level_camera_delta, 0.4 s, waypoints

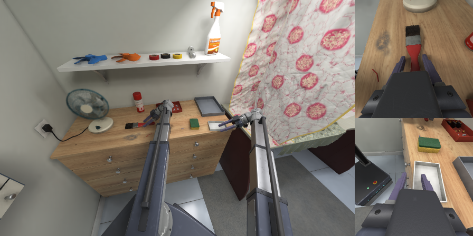R 314 605 602, -83 56 3, 1 -3 100, 40. L -250 620 668, -77 62 -13, -17 0 99, 47. Camera 1490, 0 65 76, 100 0 0

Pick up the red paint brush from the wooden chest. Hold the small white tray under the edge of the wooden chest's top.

R499515501496500491500 L500503500500500498500
